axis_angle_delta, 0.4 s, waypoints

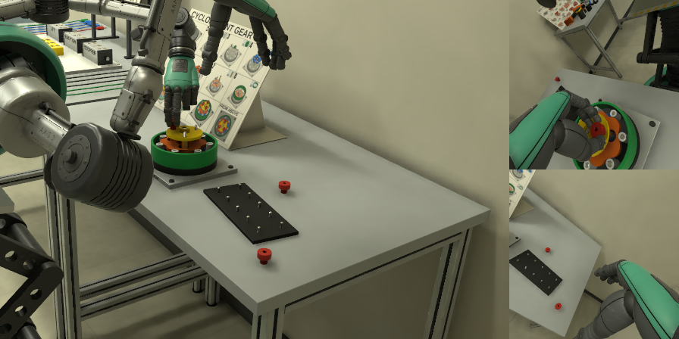R 343 -415 1213, 0 0 -100, 100 0 0, 96, tips 15 -12 123, 21 106 124, 4 106 125, -13 107 122, -28 104 102. L 478 9 962, 0 0 -100, 53 85 0, 18, tips 16 -32 124, 23 -66 125, 6 -65 124, -10 -42 56, -22 -42 51. Base. Camera -217 -1182 1469, 56 71 -41, 80 -59 7

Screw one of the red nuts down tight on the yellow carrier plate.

right position: -0.1 -0.1 0.0; rotation: 0.84 -0.54 0.08 0.1
left position: -0.1 -0.2 0.0; rotation: 0.00 0.00 -1.00 54.0; gripper: 0.4; thumb: -0.1 -1.5 -0.5; index: -0.1 0.6 -0.2; middle: 0.0 0.5 -0.2; ring: 0.0 0.0 0.0; little: 0.0 0.0 0.0
base: 0.0 0.0 0.0
